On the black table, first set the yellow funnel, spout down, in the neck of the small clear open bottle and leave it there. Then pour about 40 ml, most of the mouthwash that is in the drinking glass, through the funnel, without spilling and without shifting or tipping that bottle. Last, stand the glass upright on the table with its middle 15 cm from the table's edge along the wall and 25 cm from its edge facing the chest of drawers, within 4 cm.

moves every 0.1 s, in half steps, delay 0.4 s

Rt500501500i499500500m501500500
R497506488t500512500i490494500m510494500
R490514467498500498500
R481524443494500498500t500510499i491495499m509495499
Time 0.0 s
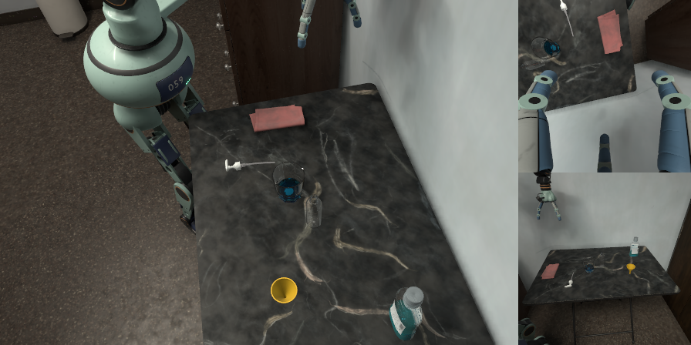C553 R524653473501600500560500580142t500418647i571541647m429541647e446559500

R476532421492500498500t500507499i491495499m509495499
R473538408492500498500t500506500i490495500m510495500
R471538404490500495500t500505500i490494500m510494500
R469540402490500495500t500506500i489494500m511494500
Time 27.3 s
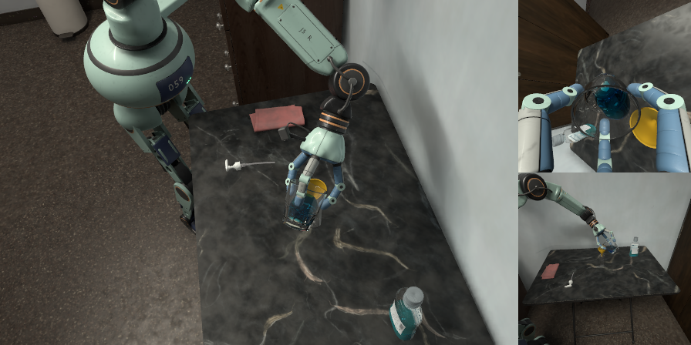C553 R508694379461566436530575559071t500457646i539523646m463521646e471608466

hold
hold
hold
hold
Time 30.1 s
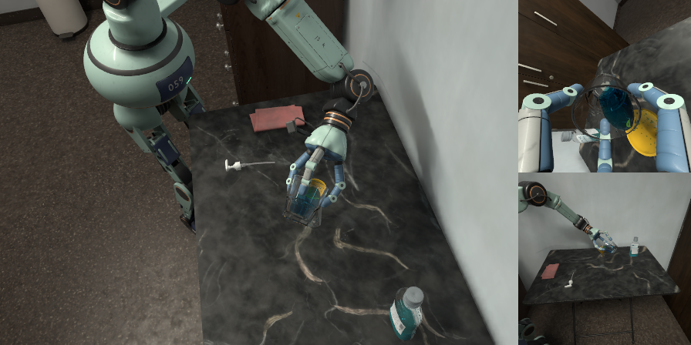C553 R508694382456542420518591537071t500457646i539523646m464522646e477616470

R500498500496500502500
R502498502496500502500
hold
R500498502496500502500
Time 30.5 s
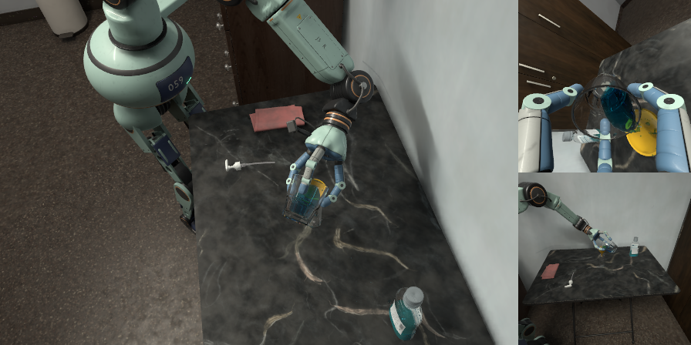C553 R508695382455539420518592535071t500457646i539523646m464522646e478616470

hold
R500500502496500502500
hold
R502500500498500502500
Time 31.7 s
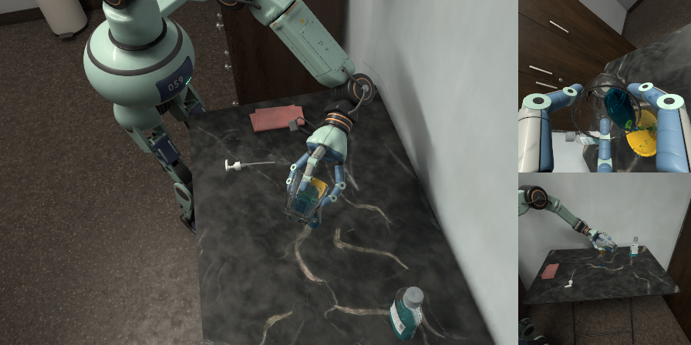C553 R508694383454532417514595529071t500457646i539523646m464522646e479620471

R500498500498500502500
R502498500496500502500
R502500502496500502500
R500500502496500502500
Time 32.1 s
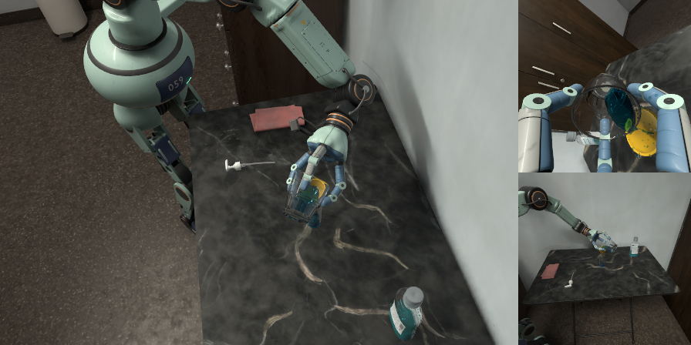C553 R509694383454530416513595527071t500457646i539523646m464522646e479621471

R500500500496500502500
R500500500
R500500502498500502500
R500498502496500502500
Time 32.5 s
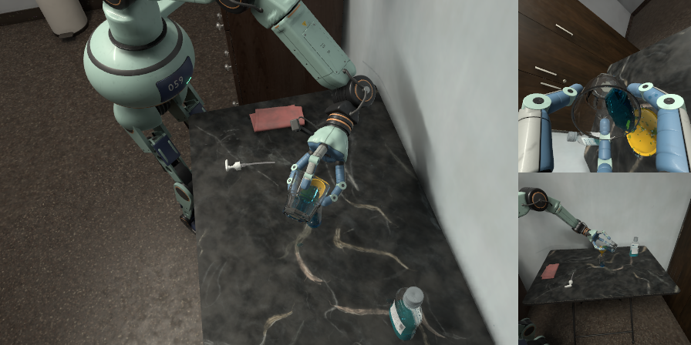C553 R509694383454527416512596525071t500457646i539523646m464522646e480622471

R500498502496500502500
R500498500496500502500
hold
R500500502498500502500i481489495m517491496
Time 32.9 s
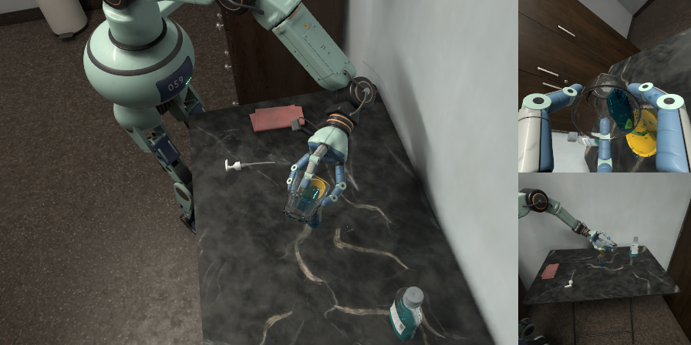C553 R509694383453525415511597523071t500457646i539523646m464522646e480623472

R500500502496500502500
R502500502496500502500
R502498500496500502500
R500498500
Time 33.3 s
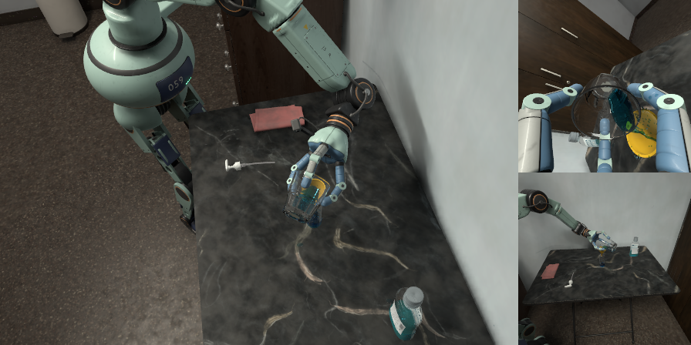C553 R509694383453523415510597520071t500457646i539523646m464522646e480624472

R500500502498500502500
R500498502496500502500
R500498502496500502500
R500498500496500502500
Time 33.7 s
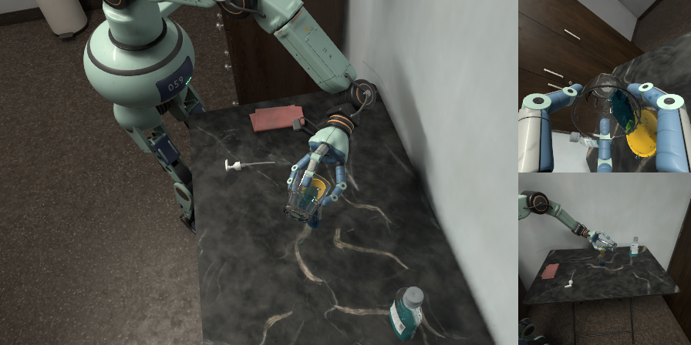C553 R509694384453520414509598518071t500457646i539524646m464522646e481625472

R500500500
R500500502498500502500
R500498502498500502500
hold
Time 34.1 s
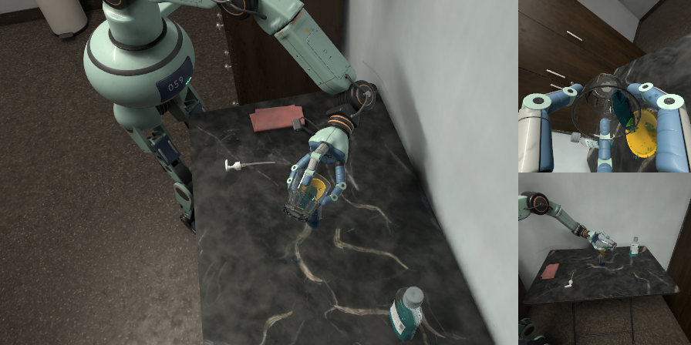C553 R509694384453518414508598516071t500457646i539524646m464522646e481626472

hold
hold
hold
R500500500
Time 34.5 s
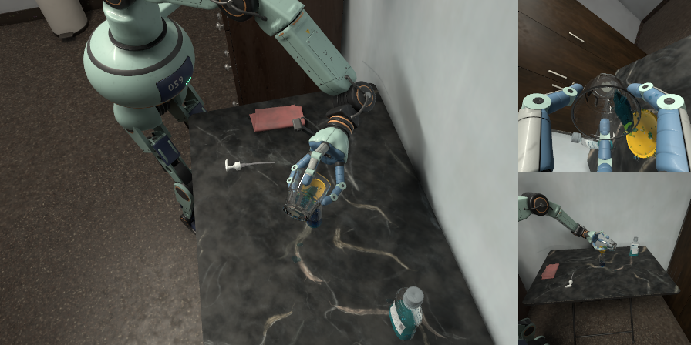C553 R509694384452516414507599514071t500457646i539524646m464522646e481627472

R500500498502500498500
R500500498506500496500
R498500496512500495500
R496498496519500491500
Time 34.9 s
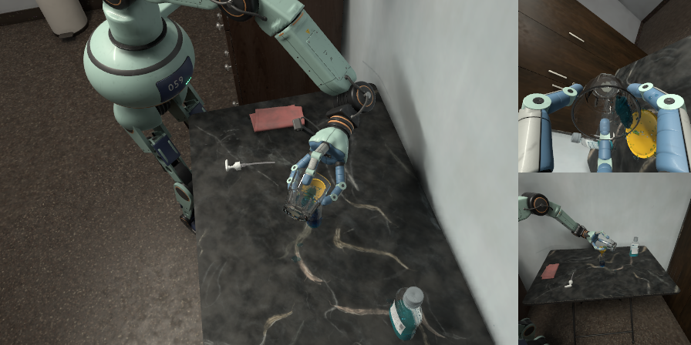C553 R509694384452516414507599514071t500457646i539524646m464522646e481627472

R494496494523500489500
R494498492525500487500
R494498492527500487500
R496498492529500488500
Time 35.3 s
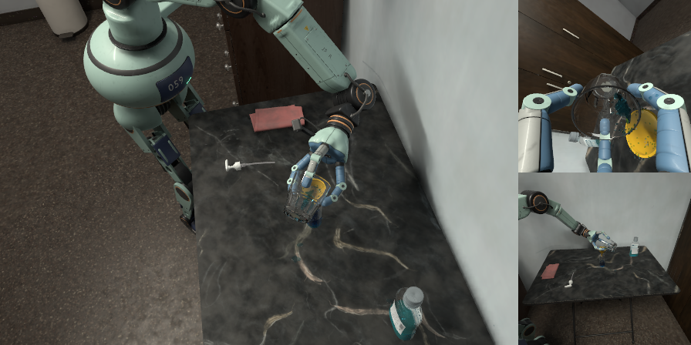C553 R509694383453524415510597521071t500457646i539524646m464522646e481625472

R496498494527500487500
R498498496521500489500
R498498496517500491500
R498498496514500493500
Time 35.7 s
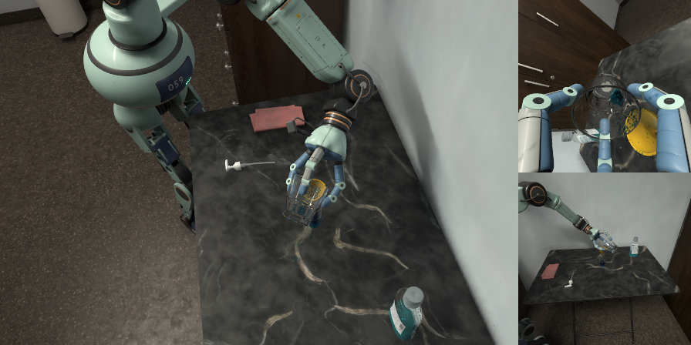C553 R508694382456544421519590539071t500457646i539524646m464522646e477616470

hold
hold
hold
hold
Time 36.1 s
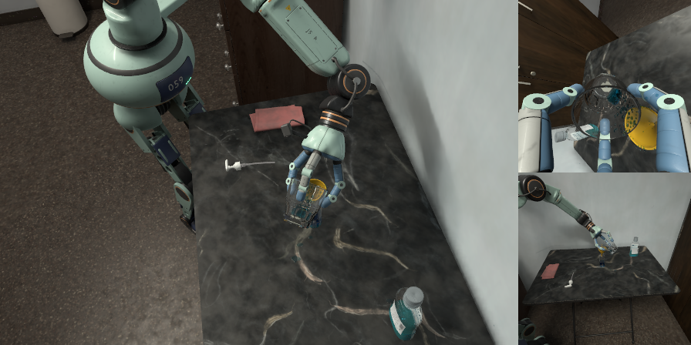C553 R508695381460557428525582551071t500457646i539524646m464522646e474610468

hold
hold
hold
hold
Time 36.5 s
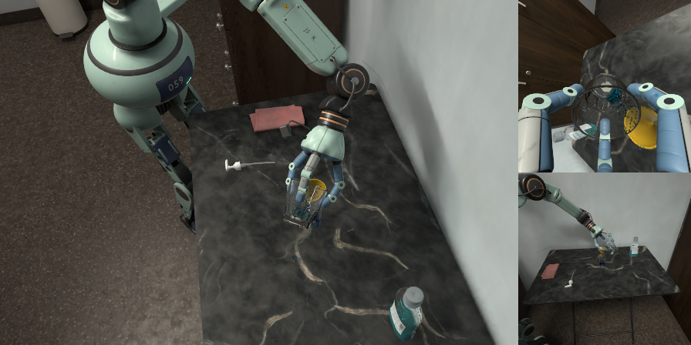C553 R508695381461560430527580554071t500457646i539524646m464522646e473609468

hold
hold
hold
hold
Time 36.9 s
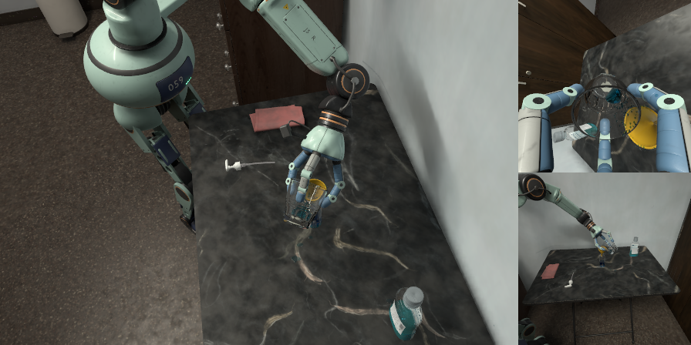C553 R508695381461560430527580554071t500457646i539524646m464522646e473609468

hold
hold
hold
R491486483504500498500
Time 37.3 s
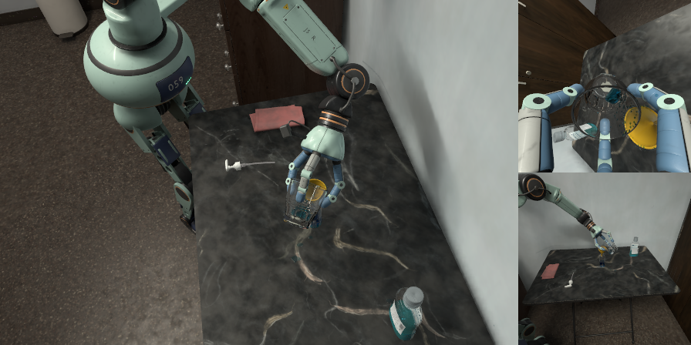C553 R508695381461560430527580554071t500457646i539524646m464522646e473609468

R485472473508500496500
R493460490514502493500
R509456521519500491500
R527466558519500491500
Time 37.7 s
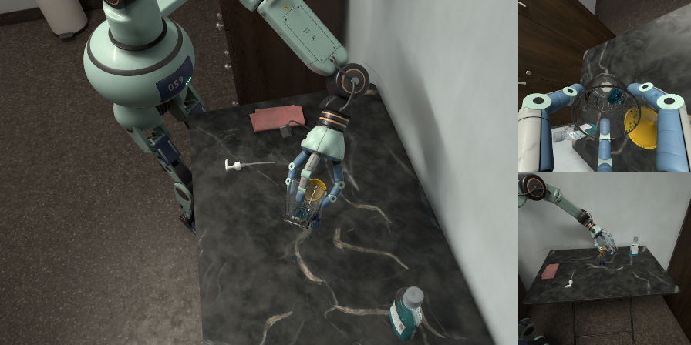C553 R507695381461561431527579555071t500457646i539524646m464522646e473609468

R541484586521500491500
R547492599523500489500
R547492599523500489500
R545492601521502491500
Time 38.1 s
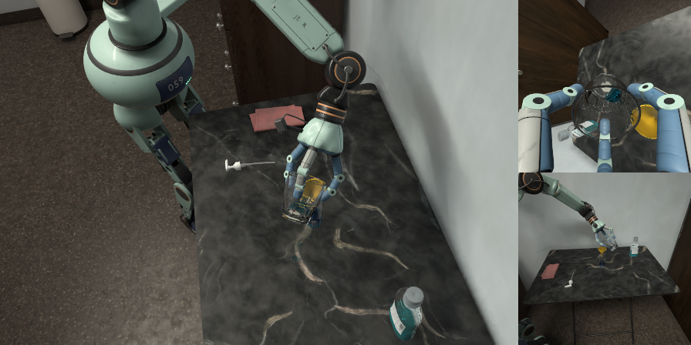C553 R508687381465570438531571563071t500457646i539524646m464522646e469602467

R547492603523500491500
R549494601523500489500
R547494599523500489500t500512498i482489495m518492496
R545500601523500489500
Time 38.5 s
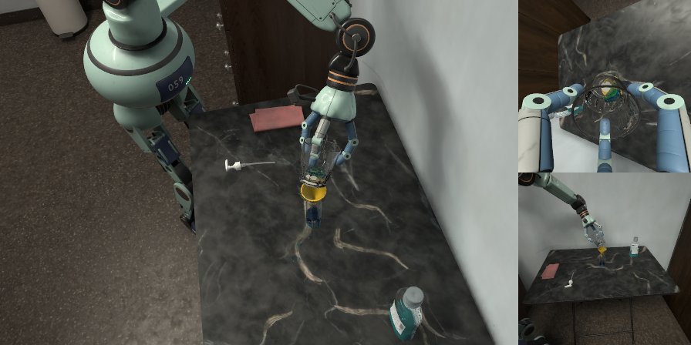C553 R518685403471582450536558573071t500457646i539524646m463522646e470595474

R547506601523500489500
R545522597523500489500
R541542586523500491500
R531568566523502491500
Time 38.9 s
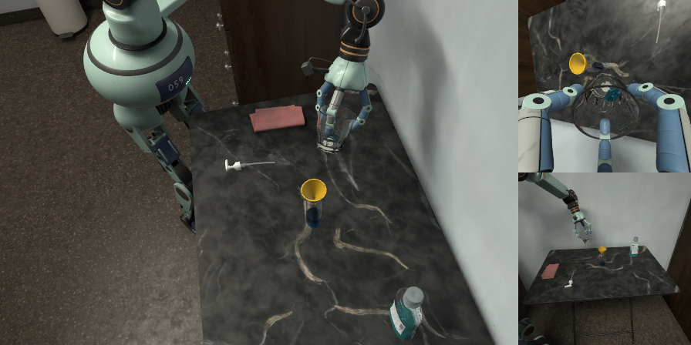C553 R529684425478591464540542581071t500457646i539523646m464522646e472590482

R522592545523502489500
R509606521523500489500
R502610504523500489500
R498600498519500489500
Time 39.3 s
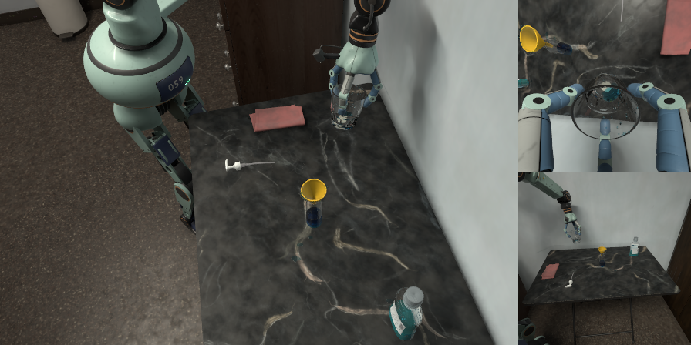C553 R537689443484596477542528586071t500457646i539523646m464522646e474591487

R498588498515500491500
R498564498508500494500
R498540498504500498500
R500518500
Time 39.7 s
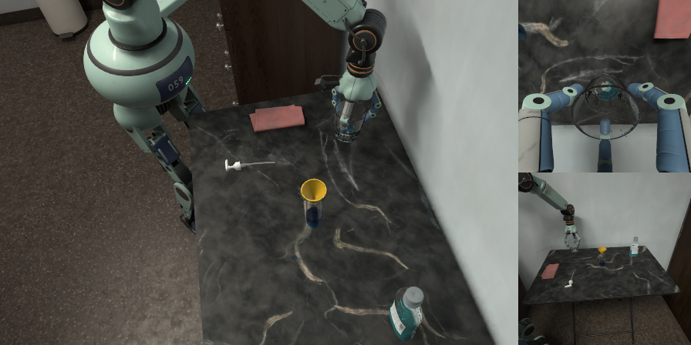C553 R540714449492600495545508589071t500457646i539523646m464522646e479601483

hold
hold
hold
R500498500t500510498i485492497m514493497
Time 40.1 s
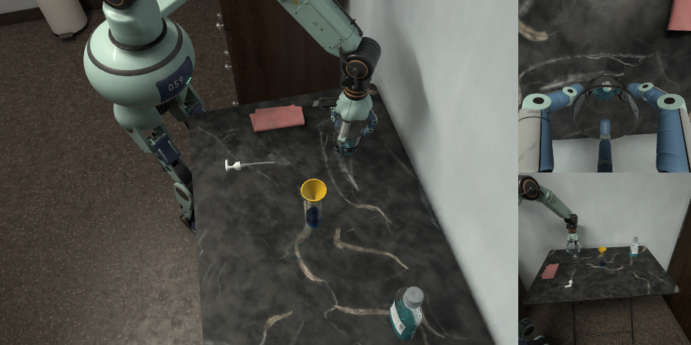C553 R540726449495600501545501589071t500457646i539523646m464522646e481610479

Rt500504499i494497499m505497499
R500496500t500499500i501500500m499500500
R500492500t500497500i503501500m498502500
R500478500t500495500i504502500m496503500
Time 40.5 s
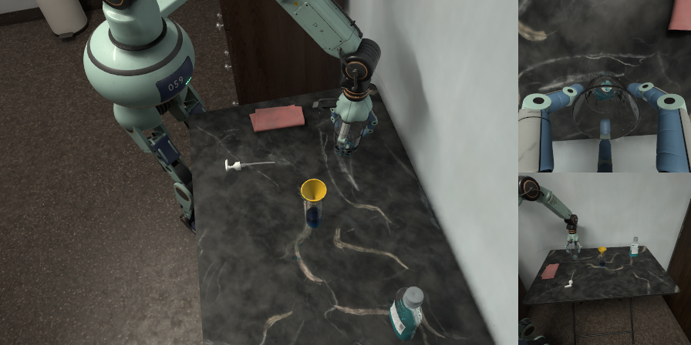C553 R540726449495600501545501590071t500457646i539523646m464522646e481610479

R500460500t500486500i512507500m487508500
R500440500t500487500i512507500m488506500
R500422500t500492500
R498416502i501500500
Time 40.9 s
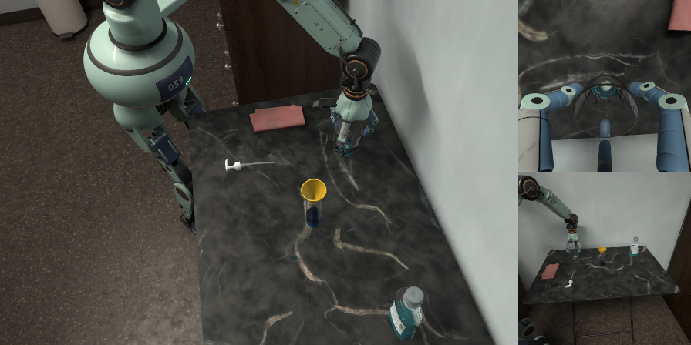C553 R540725449495600501545501590077t500454646i542524646m462523647e481610479

R498422502i497498500m499500500
R500438500
R500460498
R502480498
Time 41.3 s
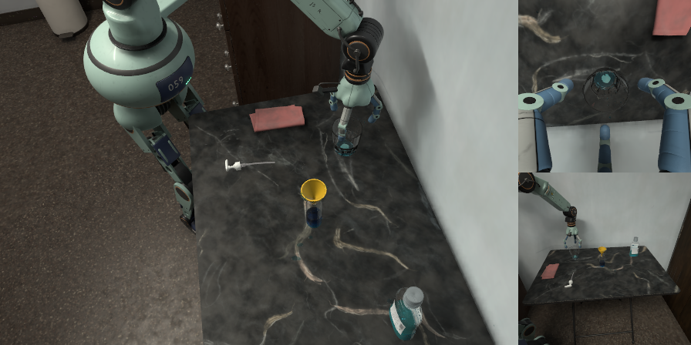C553 R540711449496600501545501590103t500441647i554531647m450529647e478602481

R500494500
hold
hold
hold
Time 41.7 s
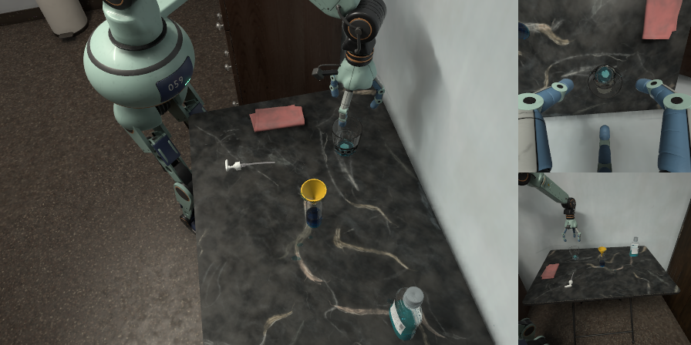C553 R540699449496600501545501590100t500442647i551529647m450529647e474594482

hold
hold
hold
hold
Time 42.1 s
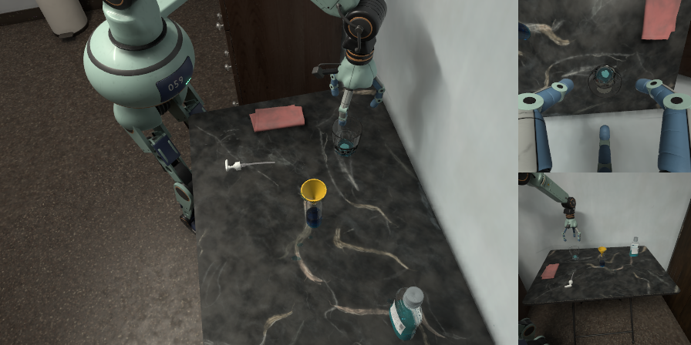C553 R540699449495600501545501590100t500442647i550529647m450529647e474594482

hold
hold
hold
hold
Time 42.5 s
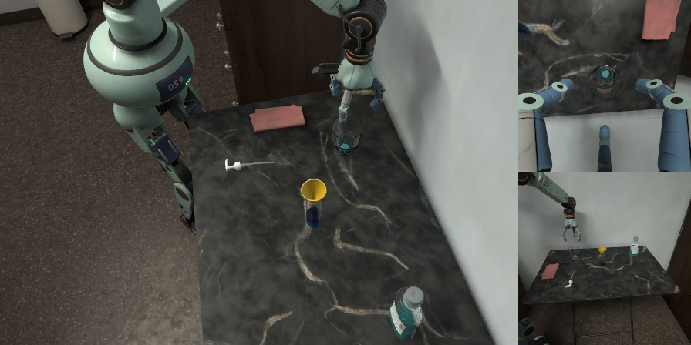C553 R540699449495600501545501590100t500442647i550529647m450529647e474594482

hold
hold
hold
hold
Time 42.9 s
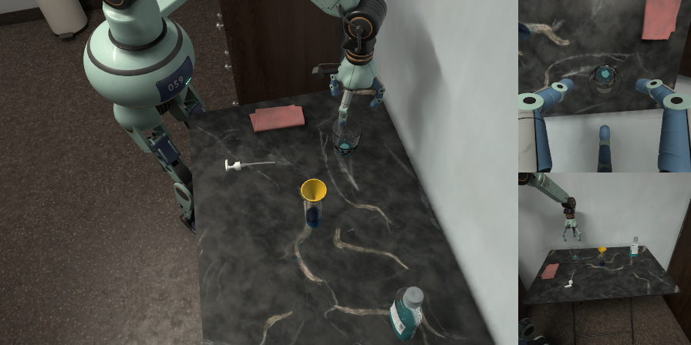C553 R540699449495600501545501590100t500442647i550529647m450529647e474594482

hold
hold
hold
hold
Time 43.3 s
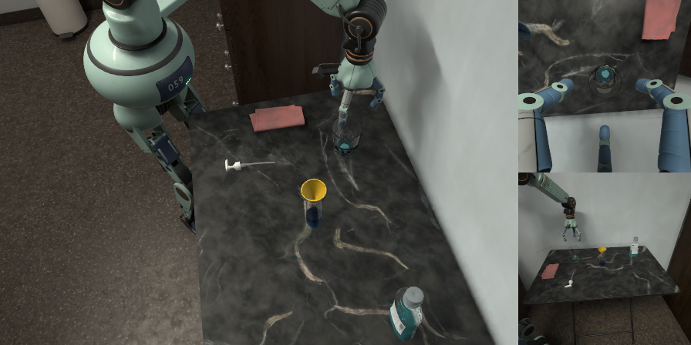C553 R540699449495600501545501590100t500442647i550529647m450529647e474594482

hold
hold
hold
hold
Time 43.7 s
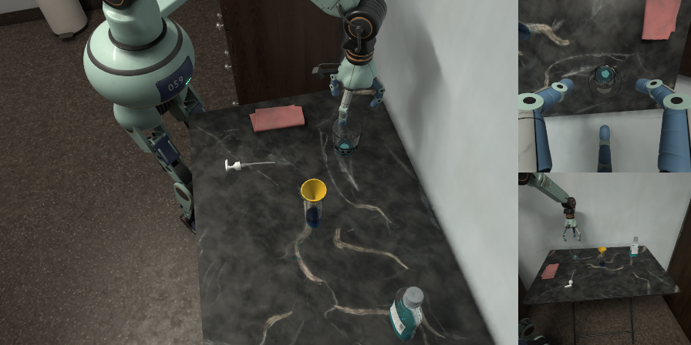C553 R540699449495600501545501590100t500442647i550529647m450529647e474594482

hold
hold
hold
hold
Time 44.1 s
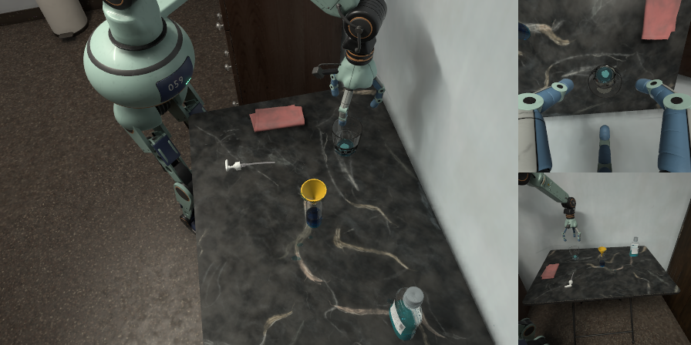C553 R540699449495600501545501590100t500442647i550529647m450529647e474594482

hold
hold
hold
hold
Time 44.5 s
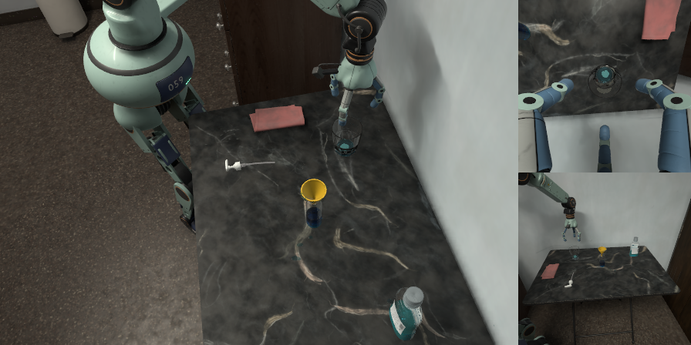C553 R540699449495600501545501590100t500442647i550529647m450529647e474594482

hold
hold
hold
hold
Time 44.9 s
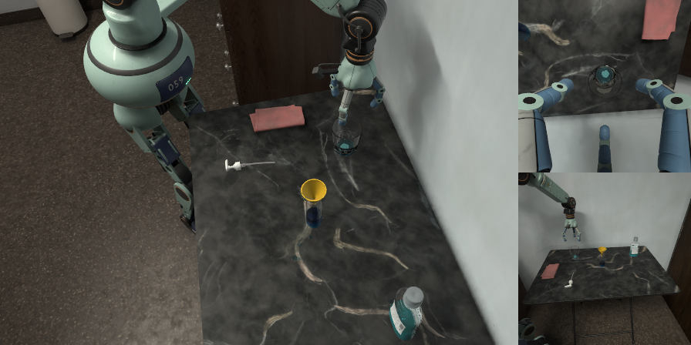C553 R540699449495600501545501590100t500442647i550529647m450529647e474594482

done
